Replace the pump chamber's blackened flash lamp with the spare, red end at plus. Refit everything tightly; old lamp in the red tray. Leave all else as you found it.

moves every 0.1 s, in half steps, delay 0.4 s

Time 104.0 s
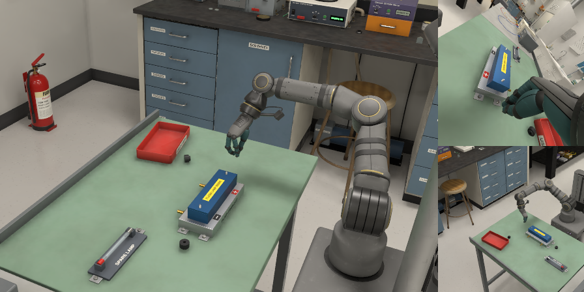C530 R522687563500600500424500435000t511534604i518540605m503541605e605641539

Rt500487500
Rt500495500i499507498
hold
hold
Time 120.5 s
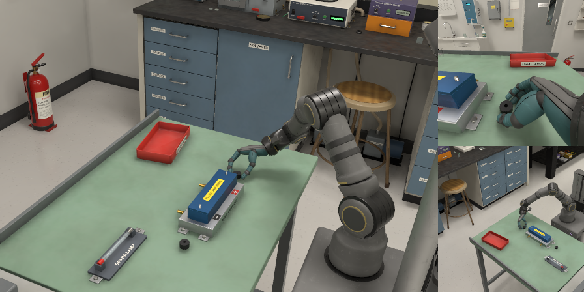C530 R523707566460571442418500557035t513515605i518562606m504562605e570627519

Rm499499501
R500488500t500494500i500506500m499506500
R498470499t500488500i500512500m499512500
R500450500t500483500i500516499m500517499
R500436500t500486500i500513500m500511500
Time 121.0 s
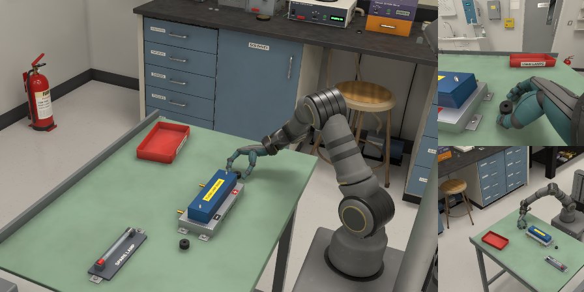C530 R523707566460571442418500557040t512514604i518564606m504568605e570627519

R500428500m501504500
R499426497i500503500
R495428490500498500500
R490432480499496502500
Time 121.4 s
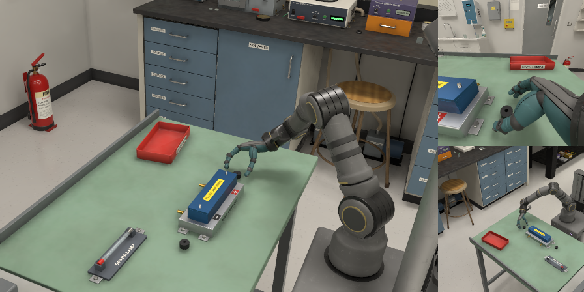C530 R523702566460571442418500557066t512501605i518578606m503582605e571625518

R482444465497494501500
R478460451495492503500
R473476441495490503500
R470488436495490503500
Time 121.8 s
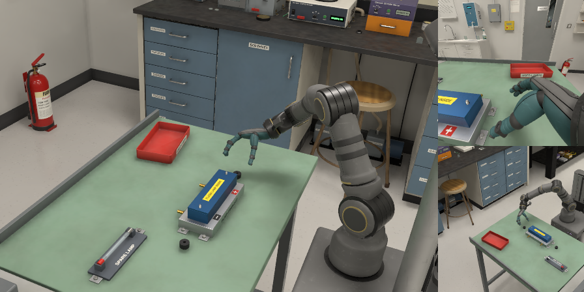C530 R523691565460571442418500557075t512495605i518583606m504583605e574621513

R469494433497490503500
R469500433496490501500
R470500431496490501500
R470500431496490501500
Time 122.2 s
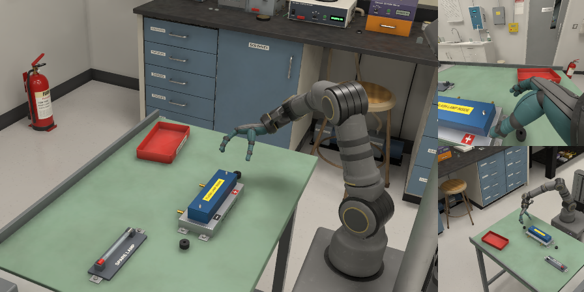C530 R520684558461569439416500553075t512495605i518583606m504583605e577618507

R470500431497490503500
R469500433497490503500
R469502433495490503500
R469502433495490503500
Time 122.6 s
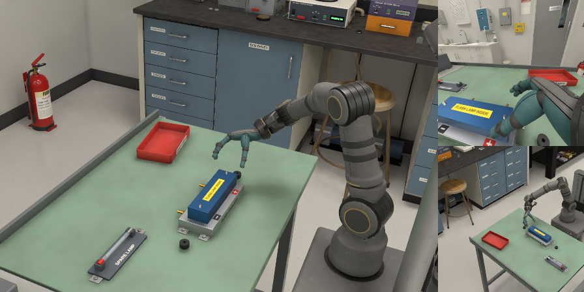C530 R515684547464568436413500549075t512495605i518583606m504583605e579616503

R472514438495490503500
R475528446497492501500
R481546460497494501500
R489558475
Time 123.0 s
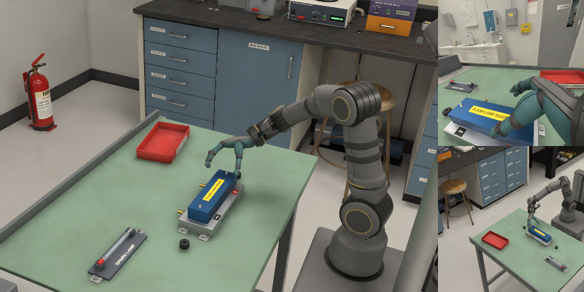C530 R510684536467566432410500544075t512495605i518583606m504583605e581614499

R495558490t500504500i500496500m500495500
R499552497
R500536500t500504500i500496500m500495500
R499520502t500504500i500496500m500495500
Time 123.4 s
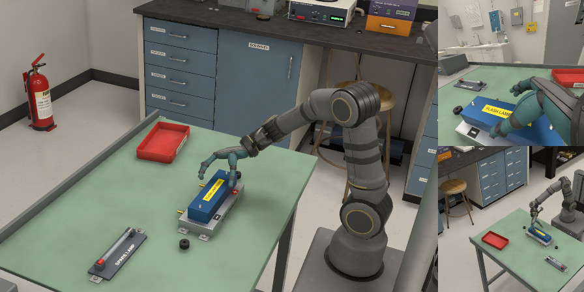C530 R506689527469564430408500540075t512495605i518583606m504583605e580614498

Rt500504500m500495500
Ri500496500m500495500
R500500500t500504500i500497500m500495500
R500500500t500504500i500496500m500495500
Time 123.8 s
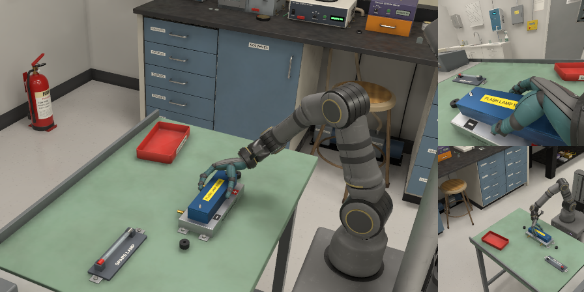C530 R506696526469564429408500540066t513500605i518578606m504578605e576616501

Ri500497500m499500500
Rt500499500i500496500
Rt500506500i500497500m500497500
Rt501520499i500489500m500492499
Rt502532495i500481498m501487498
Rt502534493i499479497m500487497
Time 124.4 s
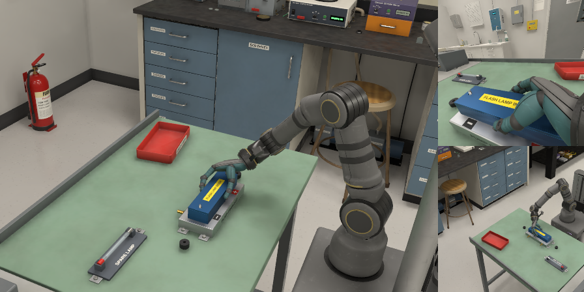C530 R506697526469564430408500540056t513504605i518573606m503574605e575616502

R500496500t502534492i499478496m500486497
R499478502
R499454502
R497422503t503534492
R487404506
R453412523
R414436538
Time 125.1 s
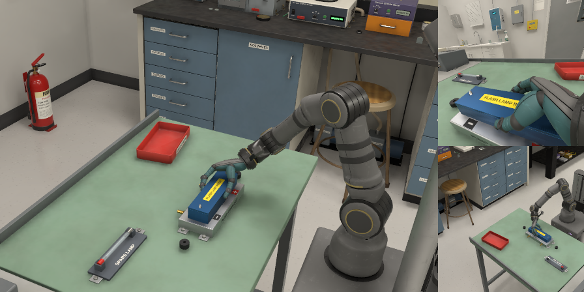C530 R506696526470564429408500540052t512507605i517571605m503572605e576616501

R382464552e421534531
R368488556
R375516554
R391542545
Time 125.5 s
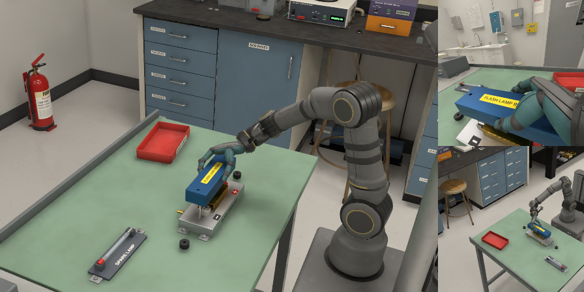C530 R503682528469564430408500540052t512507605i517571605m503572605e581614498

R424566532
R453582521
R480588510
R492582504
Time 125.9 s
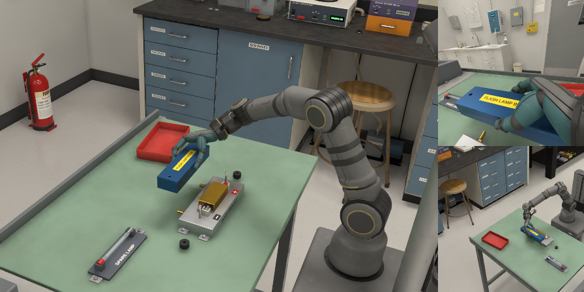C530 R483681536470564429408501539052t512507605i517571605m503572605e568620503

R499570502
R501558503
R501546503
R500532500
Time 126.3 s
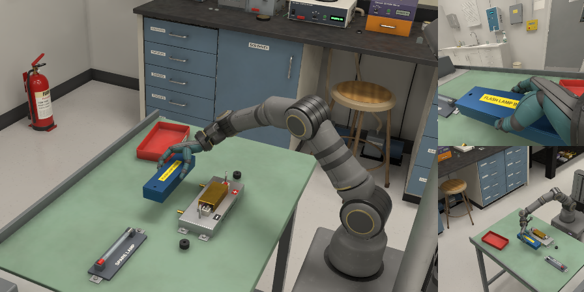C530 R475693540470564429408500539052t512507605i517571605m503572605e558629510

R500518500
hold
hold
R502500501
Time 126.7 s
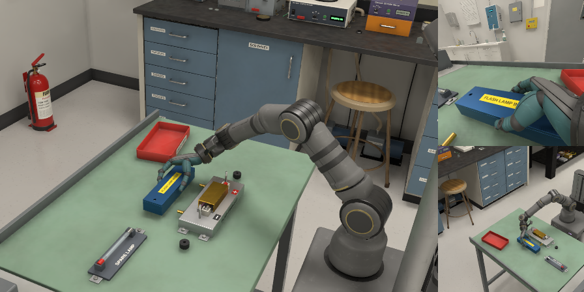C530 R475703540469564429408500540052t512507605i517571605m503572605e555633512

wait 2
R500500500t501518498i500489499m501493499
Rt499500500i499500500m500499500
Rt500499500i500501500m500501500
Rt500499500i500502500m500502500
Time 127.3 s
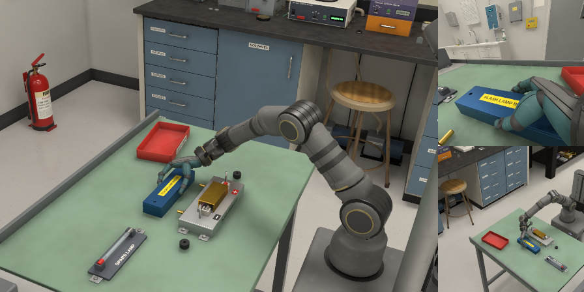C530 R475705540469564430408500540052t512507605i517571605m503572605e555634513

Rt500499500i500502500m500502500
Rt500498500i500503500m500503500
Rt500492499i500508500m500508500
Rt501494500i501506500m500506500
Ri501503500m500503500
Rt501500500
Rt500501500
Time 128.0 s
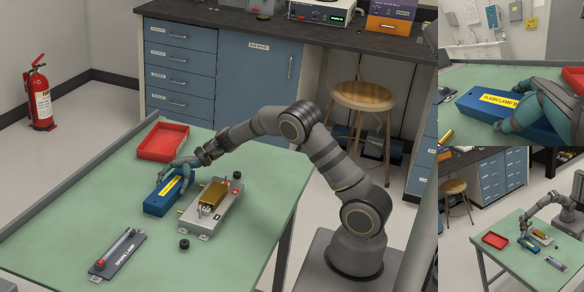C530 R475705540469564430408500540060t512503605i517575605m503575605e555634513

hold
R500488500
R500472500
R502448501t500502500
R504424499t500511501i500494501m500497500
R522416490t500503500i500498500m500498500
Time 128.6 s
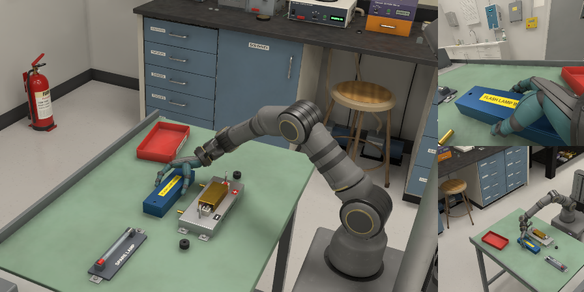C530 R475705540469564430408500540069t513498604i518580605m503580605e555634513

R554422477t500508500i500495500m500497500
R583444464t500497500i500501500m500499500
R602468457t500497500i500501500
R605488456
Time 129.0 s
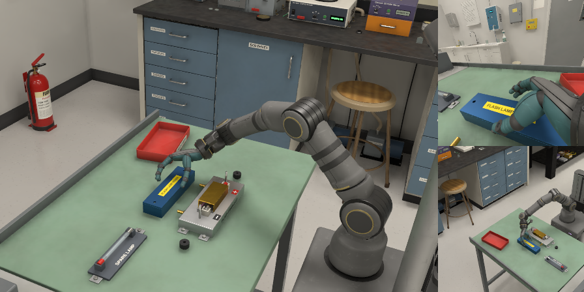C530 R475696540469564430408500540062t513503605i518577606m503579605e557631511

R598498458
R586502462
R573504469
R559504475
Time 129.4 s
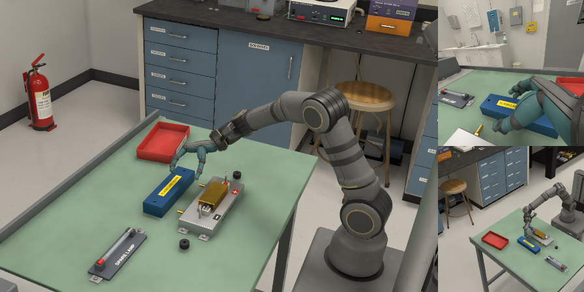C530 R487688534469564430408500540062t513503605i518577606m503577605e566622505

R543502482
R529500488
R516500495
hold
